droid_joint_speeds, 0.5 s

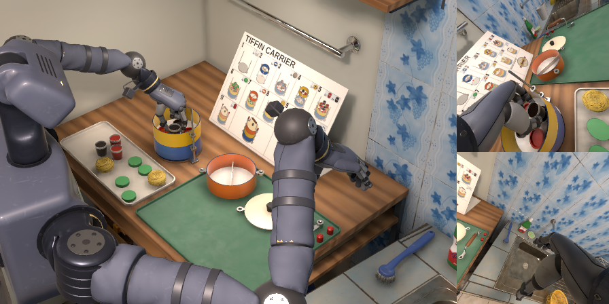R joints 84 46 -53 104 -117 99 -134, 569 -228 392, 0 0 -100, 100 0 0, 96, tips 15 -12 123, 21 106 124, 4 106 125, -13 107 122, -28 104 102. L joints 82 77 -104 82 126 -40 -57, 523 458 105, 2 -2 -100, -77 64 -3, 16, tips 15 -26 124, 15 -69 125, 6 -45 62, -10 -43 56, -22 -41 51. Torso joints 710. Base. Camera -93 -1064 1332, 36 69 -63, 88 -47 -1

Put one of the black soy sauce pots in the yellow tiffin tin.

[0.00, 0.00, 0.00, 0.00, 0.00, 0.00, 0.00, 0.00, 0.000, 0.000, 0.000, 0.000, 0.000, 0.000, 0.000, 0.000, 0.000, 0.000, 0.000, 0.000, 0.000, 0.000, 0.000, -0.07, -0.03, 0.01, -0.03, 0.04, 0.05, -0.05, 0.99, 0.000, 0.000, 0.000, 0.000, 0.000, 0.000, 0.000, 0.000, 0.000, 0.000, 0.000, 0.000, 0.000, 0.000, 0.000, 0.000, 0.000, 0.000, 0.000]
